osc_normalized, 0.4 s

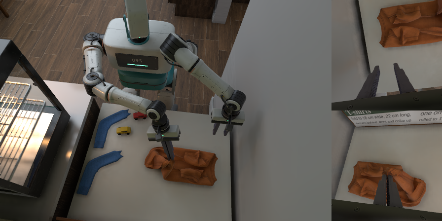R 548 210 879, 38 28 -88, 2 -95 -30, 3. L 406 427 886, 5 0 -100, 1 -100 0, 40. Base. Camera 857 208 1829, -49 -4 -87, -11 99 1

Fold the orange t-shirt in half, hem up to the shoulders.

[0.018, -0.045, -0.005, -0.001, 0.000, -0.015, 0.97, 0.034, -0.032, 0.002, 0.000, 0.000, -0.014, 0.38, 0.001, 0.000, 0.041]
